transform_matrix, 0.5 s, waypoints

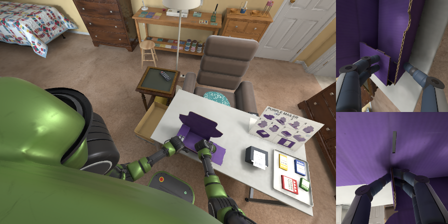R 507 -116 742, 47 7 -88, -4 100 6, 0, tips 0 -7 145, 12 7 144, -12 7 146. L 423 85 788, 68 -1 -74, -74 1 -68, 51, tips 0 34 145, 12 -34 147, -12 -34 146. Base. Camera 93 31 1713, 49 24 -84, 44 -90 0
right matrix: -0.882 -0.039 0.469 0.507 -0.005 0.997 0.074 -0.116 -0.471 0.063 -0.880 0.742; gripper: 0.000; thumb: 0.000 -0.007 0.145; index: 0.012 0.007 0.144; middle: -0.012 0.007 0.146
left matrix: -0.014 -0.735 0.678 0.423 -1.000 0.010 -0.009 0.085 0.000 -0.678 -0.735 0.788; gripper: 0.051; thumb: 0.000 0.034 0.145; index: 0.012 -0.034 0.147; middle: -0.012 -0.034 0.146
base: 0.000 0.000 0.000

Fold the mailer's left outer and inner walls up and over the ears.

right matrix: -0.885 -0.040 0.463 0.506 -0.007 0.997 0.072 -0.117 -0.465 0.061 -0.883 0.734; thumb: 0.000 0.012 0.135; index: 0.012 -0.006 0.140; middle: -0.012 -0.006 0.139
left matrix: -0.019 -0.666 0.746 0.429 -1.000 0.014 -0.012 0.084 -0.003 -0.746 -0.666 0.779; gripper: 0.050; thumb: 0.000 0.034 0.146; index: 0.012 -0.035 0.147; middle: -0.012 -0.032 0.146
